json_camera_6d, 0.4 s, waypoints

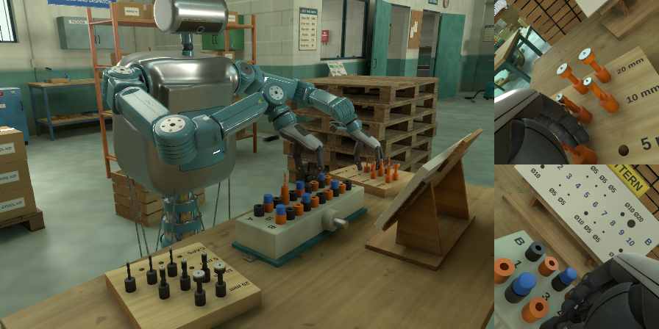R 159 27 1016, 2 96 28, 81 15 -56, 10, tips 16 35 123, 24 60 125, 6 60 125. L 417 11 1341, 1 96 28, -88 -12 46, 28, tips 15 -25 124, 24 -68 125, 6 -68 125. Base. Camera 1238, -2 -96 -28
{"right": {"position": [0.159, 0.027, 1.016], "rotation": [0.582, -0.234, 0.778, 0.813, 0.147, -0.564], "gripper": 0.010, "thumb": [0.016, 0.035, 0.123], "index": [0.024, 0.060, 0.125], "middle": [0.006, 0.060, 0.125]}, "left": {"position": [0.417, 0.011, 1.341], "rotation": [-0.477, 0.251, -0.842, -0.879, -0.122, 0.462], "gripper": 0.028, "thumb": [0.015, -0.025, 0.124], "index": [0.024, -0.068, 0.125], "middle": [0.006, -0.068, 0.125]}, "base": [0.000, 0.000, 0.000]}

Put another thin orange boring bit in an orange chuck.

{"right": {"position": [0.159, 0.043, 1.021], "rotation": [0.587, -0.234, 0.775, 0.809, 0.154, -0.567], "gripper": 0.000, "thumb": [0.019, 0.059, 0.113], "index": [0.021, 0.046, 0.120], "middle": [0.005, 0.047, 0.118]}, "left": {"position": [0.417, 0.011, 1.341], "rotation": [-0.481, 0.252, -0.840, -0.877, -0.122, 0.465], "gripper": 0.016, "thumb": [0.015, -0.031, 0.124], "index": [0.024, -0.062, 0.125], "middle": [0.006, -0.062, 0.126]}, "base": [-0.001, 0.000, 0.000]}
